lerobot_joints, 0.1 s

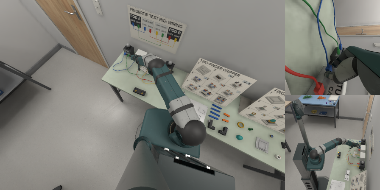R joints -37 85 53 -11 -57, 694 448 43, 66 -14 -74, 19 98 -2, 3, tips 19 36 124, 15 63 126, 7 45 62. Torso joints 788. Base. Camera -6 189 894, 35 10 -93, 27 -96 0
{"j1.pos": -36.7, "j2.pos": 84.6, "j3.pos": 53.0, "j4.pos": -10.6, "j5.pos": -57.3, "grip.pos": 3, "thumb_x.pos": 18.9, "thumb_y.pos": 36.5, "thumb_z.pos": 123.7, "index_x.pos": 15.0, "index_y.pos": 63.3, "index_z.pos": 126.5, "middle_x.pos": 6.7, "middle_y.pos": 45.4, "middle_z.pos": 62.3, "t1.pos": 788.4, "forward.pos": 0.0, "left.pos": 0.0, "turn_left.pos": 0.0}

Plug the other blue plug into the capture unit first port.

{"j1.pos": -36.3, "j2.pos": 84.5, "j3.pos": 53.2, "j4.pos": -10.6, "j5.pos": -57.5, "grip.pos": 0, "thumb_x.pos": 21.7, "thumb_y.pos": 66.4, "thumb_z.pos": 109.7, "index_x.pos": 22.8, "index_y.pos": 25.6, "index_z.pos": 108.3, "middle_x.pos": 6.7, "middle_y.pos": 44.7, "middle_z.pos": 62.8, "t1.pos": 788.4, "forward.pos": 0.0, "left.pos": 0.0, "turn_left.pos": 0.0}
